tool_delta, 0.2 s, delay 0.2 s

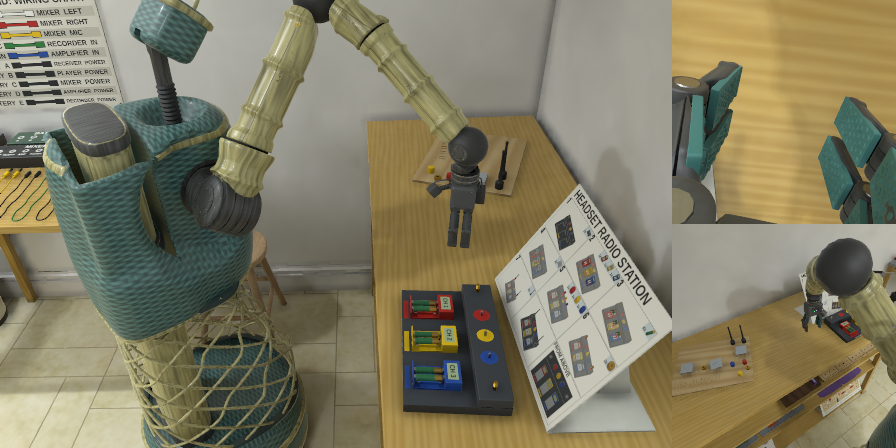R 263 810 1110, -1 100 -1, 24 1 97, 66. Base. Camera 901, -3 57 82, 100 5 0

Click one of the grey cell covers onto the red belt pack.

R489614501499500506500 B500500500
